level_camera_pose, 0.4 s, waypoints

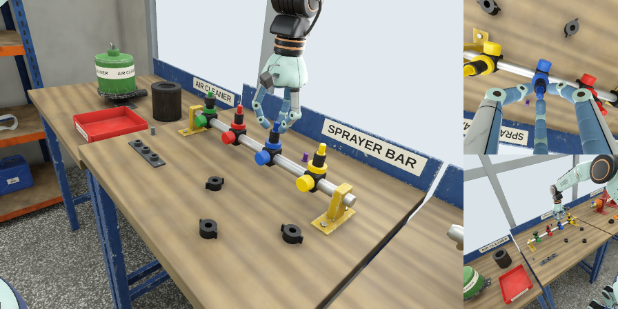R 119 253 589, 0 100 0, -49 0 87, 26, tips 0 -22 146, 18 10 146, -18 10 146. Base. Camera 395, 4 50 87, 100 -8 0
R530563397500600500451500587026t500500500i500500500m500500500 B500500500

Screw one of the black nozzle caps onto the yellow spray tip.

R530561397500600500451500587046t500488500i512507500m488506500
